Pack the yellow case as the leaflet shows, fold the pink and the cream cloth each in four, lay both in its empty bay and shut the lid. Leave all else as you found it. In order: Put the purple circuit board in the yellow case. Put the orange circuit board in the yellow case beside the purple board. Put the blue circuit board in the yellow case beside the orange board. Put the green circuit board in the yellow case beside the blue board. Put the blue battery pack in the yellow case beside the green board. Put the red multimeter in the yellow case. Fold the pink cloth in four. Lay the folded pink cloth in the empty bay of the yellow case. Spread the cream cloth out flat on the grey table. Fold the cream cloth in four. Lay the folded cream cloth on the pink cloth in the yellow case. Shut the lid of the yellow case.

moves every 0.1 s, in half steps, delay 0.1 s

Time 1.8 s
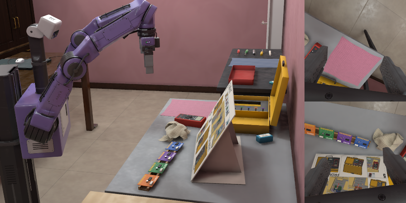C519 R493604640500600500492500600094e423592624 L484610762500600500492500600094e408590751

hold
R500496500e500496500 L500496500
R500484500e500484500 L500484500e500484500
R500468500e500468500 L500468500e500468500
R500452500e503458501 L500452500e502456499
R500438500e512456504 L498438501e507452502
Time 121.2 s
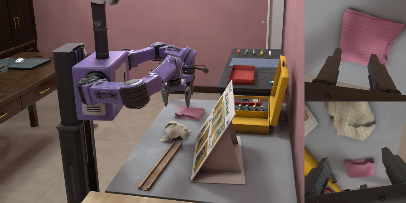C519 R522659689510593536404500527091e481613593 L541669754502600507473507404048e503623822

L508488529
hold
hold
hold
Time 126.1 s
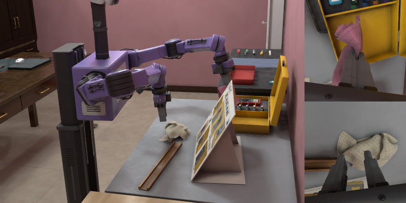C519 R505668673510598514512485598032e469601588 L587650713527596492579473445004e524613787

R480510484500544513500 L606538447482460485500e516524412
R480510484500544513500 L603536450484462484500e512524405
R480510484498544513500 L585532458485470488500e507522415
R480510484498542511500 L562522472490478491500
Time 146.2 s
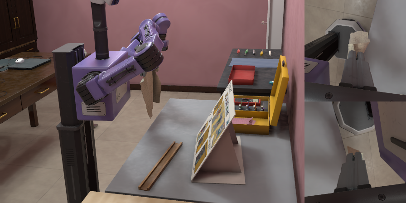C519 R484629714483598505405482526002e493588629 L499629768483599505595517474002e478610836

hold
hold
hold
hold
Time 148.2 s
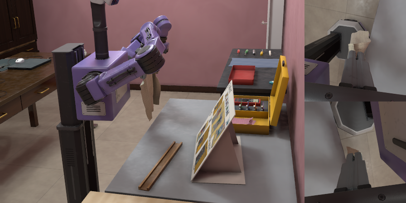C519 R484634715479598506406478526002e496592628 L498634768479598506594521474002e478612836

R519600494506500517500e526588483 L519600494506500519500
R537602490504500511500e519582483 L537600490504500511500
R550600485503500508500e514580480 L552600486502500506500
R566598482e509570484 L566596482
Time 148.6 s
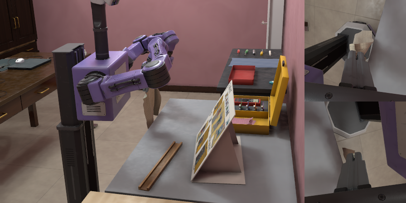C519 R487650714469595509409467525002e500606626 L501651767467594509591534475002e481615835

R575594479500500500500e506566485 L574592481
R585586475499500496500e503556490 L583584478499500496500
R590578473e502550493 L592576477498500494500
R598570473498500494500e502546495 L599568475497500492500
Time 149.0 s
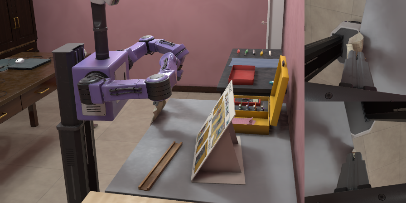C519 R499666711467594509409466525002e502618623 L513667764466594509590535475002e489615831

R604564471498500494500e502542499 L605562473499500492500e564504459
R604558471497500492500 L605556473499500492500
R602552471497500492500 L605552473499500492500
R598544473e502528512 L600544472497500492500
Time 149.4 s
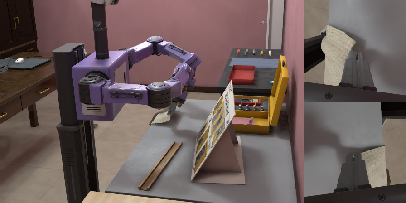C519 R516678706469595508409468525002e502625623 L530678759469595509591532475002e501615824

R594540472500500494500e503530514 L595538474497500492500
R592534473e505526521 L591532475
R588530474498500494500e503518522 L589528476498500494500
R586526475498500494500e505514528 L585524477498500494500
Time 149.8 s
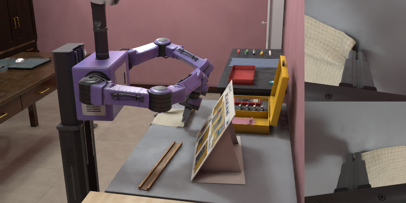C519 R532685701472596508408471525002e503630626 L547685755472596508592529475002e510617815

R581526477e507514533 L581524478
R566520482499500496500e503512527 L566518484500500494500
R548514486499500496524 L549512488501500496524
R526508491 L527506493
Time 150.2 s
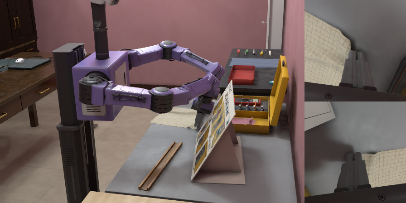C519 R546689698474596507407473526002e504632632 L560690751474596507593527474003e517619805

hold
hold
R504498499 L504498499
R511494496499500498500 L511492496499500496500
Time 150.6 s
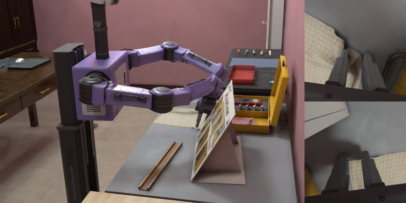C519 R549690697475597507407474526026e504633633 L564691750475596507593526475026e518620803

R521486495498500494500 L521484495498500494500
R523468492499500490500 L524466496497500491500
R516446492497500486522 L519448500495500487522
R496426495497500484500e497460473 L500428506497500484500e478478533
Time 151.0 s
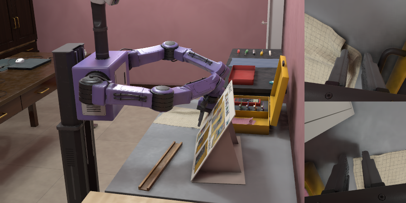C519 R552688696478597506406477526026e504631634 L567688750477597506594523474026e519619802

R474416498494500483500e494456464 L480416515496500482500
R449418505495500485500 L455418528497500484500
R429424509495500487500 L437424538495500487500
R413430513497500486500 L423430546495500487500
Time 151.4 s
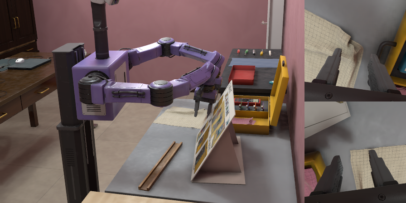C519 R549675695487599503404487526048e503624628 L565675752487599504596513474048e513614810

R405432513498500488500e483446462 L415432548496500489500
R403434514496500489500e481444469 L413434549496500489500
R407438513497500491500e483446481 L417438547497500491500
R425450511497500492500e485454488 L433452540499500492500
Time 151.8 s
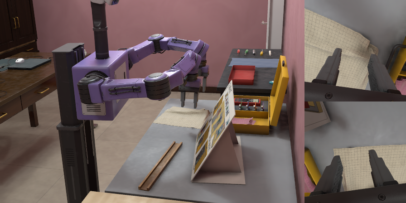C519 R534663698496600502404496526048e500614621 L551663760496600501596504474048e499612824

R448466507498500494500e489466493 L453466529501500496500
R472482503e496482499 L474482515
hold
hold
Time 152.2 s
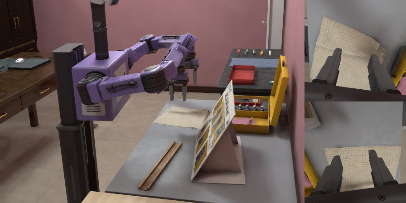C519 R523656699501600500404501526048e498607619 L542656766501600500596499474048e490614831

hold
hold
R499506504500500500476 L499506492500494500460
R499516509 L500516483500486500460
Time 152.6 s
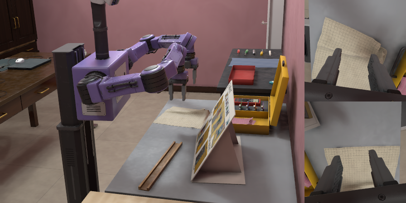C519 R523656699500600500404500526048e498607619 L541656766500600500596500474048e490614831

R500530517 L502532470500472500469
R501542523 L505542458500462500500
R503552527e515530526 L506550449500456500500
R502554529e516534528 L507554445500454500500
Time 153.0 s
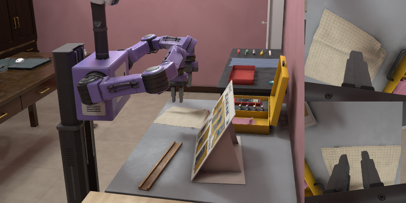C519 R523660702500600500404500526024e500609621 L542660762500600500599500487000e493613829

R502556529e515540525 L506554443499452498500
R502554529e513536525 L506554443499452498500
R502554529e512534528 L505554446497452499500
R500554530e511536526 L507554445498452501500
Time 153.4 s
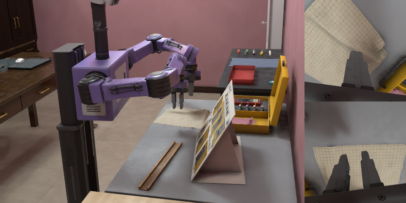C519 R524670707500600500404500527024e502615626 L543670752500600501599500516000e500612824

R502554529 L507554445498452501500e542504462
R502554529 L507554445499452498500
R500558525 L504558450499458498500
R501558521 L503558461499464498500
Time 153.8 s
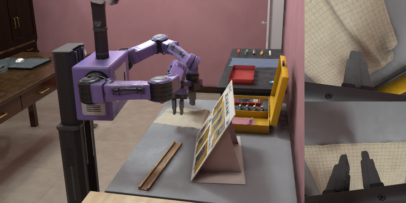C519 R524679712500600500404500526024e504622631 L544679742499600500590500544000e507612817

R500560513 L502558476500478500500
R500556506e500534506 L500554487
R501546502e499534504 L499542496
R500530500 L500526500
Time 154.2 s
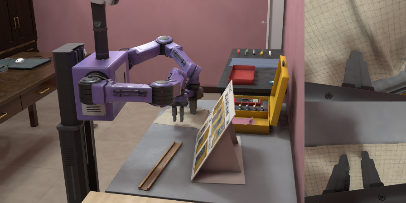C519 R524689715500600500404500526024e505627634 L544689737500600500582500558000e512614812

R500514500 L506512504
L514504510
L527500518
L539500527
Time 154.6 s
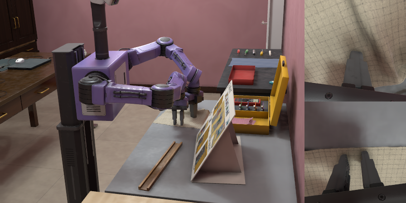C519 R524693715500600500404500526024e504630634 L545693738500600500582500557000e512615811

L545500533
L548500534e493510511
L548500534
L550500536
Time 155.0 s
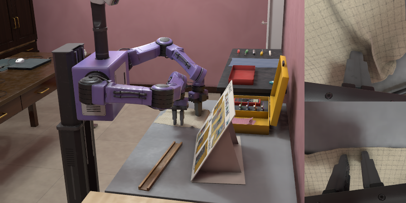C519 R524693715500600500404500526024e504630634 L552693743500600500582500557000e512616813

L548500536
L548500536
L548500534
L550500534
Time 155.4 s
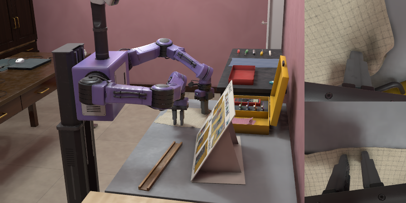C519 R524693715500600500404500526024e504630634 L560693749500600500582500557000e511617813

L550500534
L547500533
L537502528
L526500521
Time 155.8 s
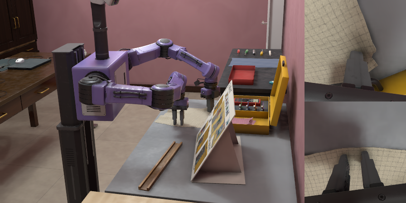C519 R524693715500600500404500526024e504630634 L569693754500600500582500557000e512617812

R498492501 L517490511e499506503
R497478499 L508476506
R499454498 L501454502
R501434496500500500524e500460494 L492434501499506498540e497486503
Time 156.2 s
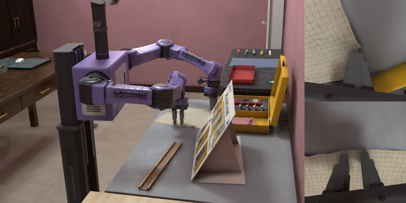C519 R524692715500600500404500526024e505629634 L573691757500600500582500557000e512618812

R499428490e499460490 L478428503499516498540e479476520
R498434482e497464484 L465434510500528500540e473478526
R499444477e495466479 L454444514500536500518e467484533
R497448473e493466479 L446450514501542502500
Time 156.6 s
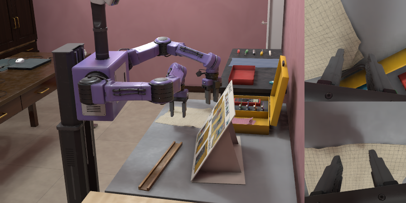C519 R524680713500600500404500526048e504622632 L570680758501600500586500551040e509614815

R499450473e492470475 L442454516501546502500
R497452472e491474474 L442454516501546502500
R498452471 L442452516500546500500
R498454471 L442454516500546500500
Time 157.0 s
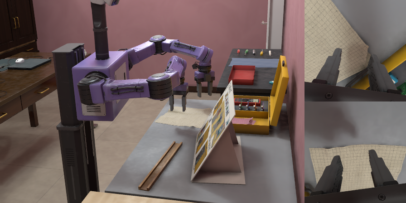C519 R524671709500600500404500526048e503617627 L560671761500600500596500527048e502613822

R498452471 L443454518501548502500
R497452473 L442454516501548502500
R499452473 L444454515501546502500
R499454473e487476481 L446456514501544502500
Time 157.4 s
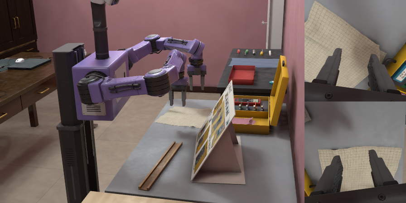C519 R523663704500600500404500526048e501611623 L550663764500600500600500499048e495613827

R499464477e490484484 L456464513501536502500
R499474484e492488490 L467474509501526502500
R499486492e496492495 L482484504500516500500
R501494496e497494499
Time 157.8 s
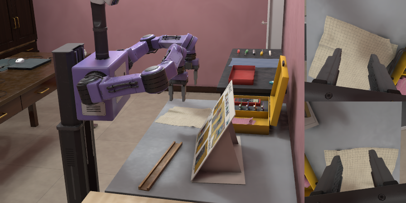C519 R523656700500600500404500526048e499608620 L542656766500600500597500477048e490613831

hold
hold
hold
R501512508500504500500 L504514499501502502500
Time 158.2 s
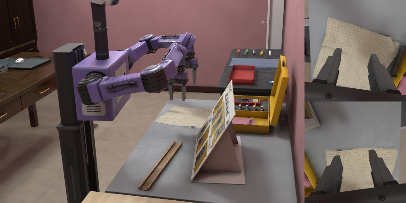C519 R523656699500600500404500526048e498607619 L541656766500600500596500473048e489614831

R502530518500506500500 L509532497500506500500
R503560535500512500500e519532530 L517560494500512500500
R508584548500518500500e524548540 L525584493500518500500
R507602559500522500500e526556552 L530600490500520500500
